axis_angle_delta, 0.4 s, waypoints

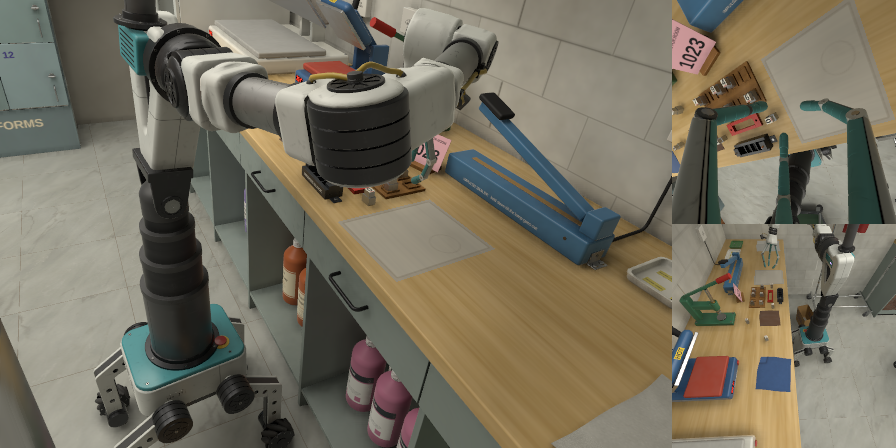R 423 -303 995, 21 24 -95, -84 -45 -30, 58, tips 0 -35 199, 30 17 199, -31 17 200. Base. Camera -201 -948 1424, 49 68 -55, 84 -54 8

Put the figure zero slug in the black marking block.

position: -1.5 -0.1 -2.1; rotation: 0.70 0.70 0.16 6.5; gripper: 5.8; thumb: 0.0 0.0 0.0; index: 0.0 0.0 0.0; middle: 0.0 -0.1 0.0
base: 0.0 0.0 0.0
